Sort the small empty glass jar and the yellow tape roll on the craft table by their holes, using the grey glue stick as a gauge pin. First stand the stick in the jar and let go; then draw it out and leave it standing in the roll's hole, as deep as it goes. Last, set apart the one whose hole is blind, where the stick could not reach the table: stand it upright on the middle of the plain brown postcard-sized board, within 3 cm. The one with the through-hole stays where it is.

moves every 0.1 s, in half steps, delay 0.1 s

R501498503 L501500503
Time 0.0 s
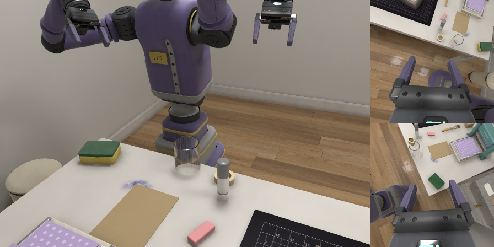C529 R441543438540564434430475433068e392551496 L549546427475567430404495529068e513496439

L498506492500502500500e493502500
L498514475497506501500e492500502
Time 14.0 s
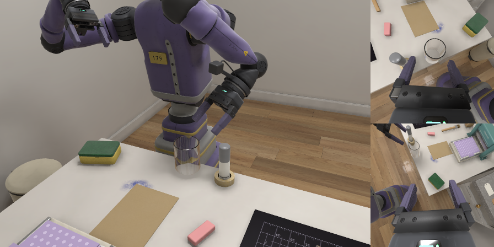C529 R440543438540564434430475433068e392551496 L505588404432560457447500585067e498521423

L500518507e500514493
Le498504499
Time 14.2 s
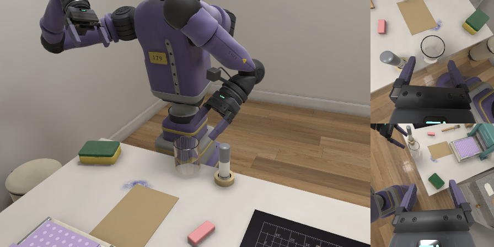C529 R440543438540564434430475433068e392551496 L505591404432559458447500585067e498523422

L501500503
hold
L500500500
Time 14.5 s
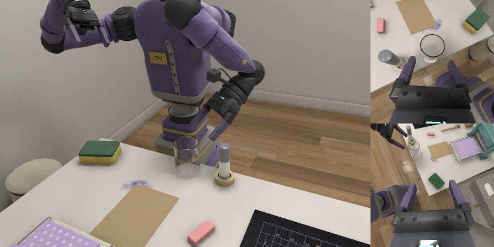C529 R440543438540564434430475433068e392551496 L505591404432559458447500585067e498523422

L490508493
L479518489
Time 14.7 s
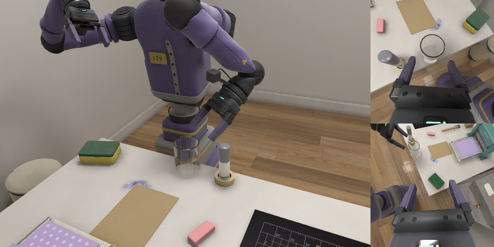C529 R440543438540564434430475433068e392551496 L504591404432559458447500585067e497524422

L474522485e472520506
L474522485e466528509
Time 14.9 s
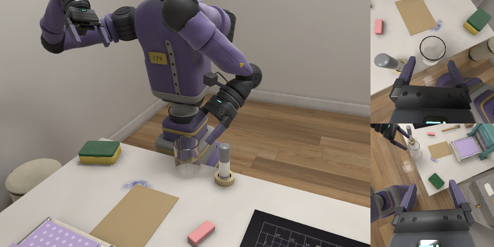C529 R440543438540564434430475433068e392551496 L501594402431559458447500585067e495526423

L475522486
L477520487
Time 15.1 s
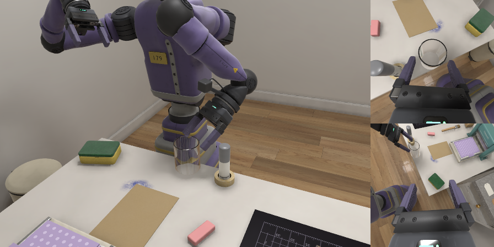C529 R440543438540564434430475433068e392552496 L498596400431560458448499585067e492529424

L480516490
L484514492
